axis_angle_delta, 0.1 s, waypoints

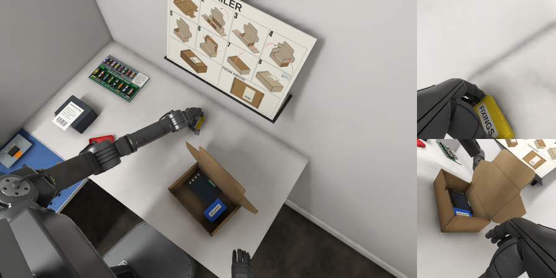R 344 -260 131, 13 11 -98, 74 65 17, 78, tips 12 -6 105, 18 85 106, 3 85 105, -11 85 102, -24 84 88. L 643 245 15, 4 -10 -99, -93 -36 0, 65, tips 13 -2 105, 17 -79 105, 3 -79 105, -11 -79 102, -23 -77 91. Base. Camera 321 -158 1112, 26 27 -93, 72 -70 0

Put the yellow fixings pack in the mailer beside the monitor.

right position: 0.1 0.0 0.1; rotation: -0.50 -0.27 0.83 0.8; gripper: 7.7; thumb: 0.0 0.0 0.0; index: 0.0 0.0 0.0; middle: 0.0 0.0 0.0; ring: 0.0 0.0 0.0; little: 0.0 0.0 0.0
left position: 0.0 0.0 4.2; rotation: -0.15 -0.22 0.96 0.5; gripper: 5.0; thumb: 0.0 -1.1 0.0; index: 0.0 0.4 0.1; middle: 0.0 0.3 0.0; ring: 0.0 0.2 0.0; little: 0.0 0.0 0.0
base: 0.0 0.1 0.0
